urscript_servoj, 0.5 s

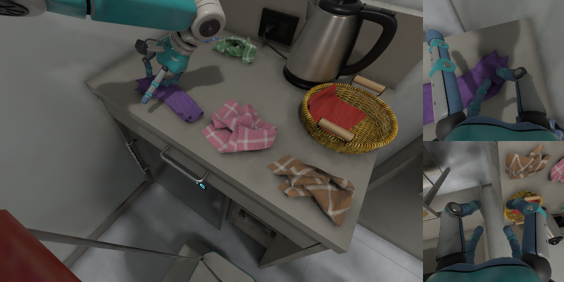R joints 26 42 -41 134 36 -101 36, 360 -198 334, 33 8 -94, 82 48 33, 59, tips 0 -36 123, 37 0 123, 0 36 123, -37 0 123. L joints 41 30 -55 59 32 -103 -35, 440 395 178, -23 59 -77, -29 72 63, 17, tips 0 15 123, 92 0 112, 0 -15 122, -94 0 111. Torso joints 561. Base. Head 31 54. Camera 138 38 514, 50 30 -81, 52 -85 0
servoj([0.4465, 0.7313, -0.7168, 2.3322, 0.6355, -1.7568, 0.6325]) # right
rq_move(135) # right
set_thumb([0.000, -0.036, 0.123]) # right
set_index([0.037, 0.000, 0.123]) # right
set_middle([0.000, 0.036, 0.123]) # right
set_ring([-0.037, 0.000, 0.123]) # right
servoj([0.7219, 0.5210, -0.9583, 1.0348, 0.5562, -1.7997, -0.6100]) # left
rq_move(222) # left
set_thumb([0.000, 0.015, 0.123]) # left
set_index([0.092, 0.000, 0.112]) # left
set_middle([0.000, -0.015, 0.122]) # left
set_ring([-0.094, 0.000, 0.111]) # left
set_torso([0.561])
set_base([0.000, 0.000, 0.0000])
set_head([0.5482, 0.9509])

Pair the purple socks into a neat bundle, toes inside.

servoj([0.6123, 0.7028, -0.7747, 1.3427, 0.6994, -1.7584, -0.6056]) # left
rq_move(210) # left
set_thumb([0.000, 0.018, 0.124]) # left
set_index([0.094, 0.000, 0.110]) # left
set_middle([0.000, -0.018, 0.123]) # left
set_ring([-0.095, 0.000, 0.109]) # left
set_base([0.000, 0.000, 0.0002])
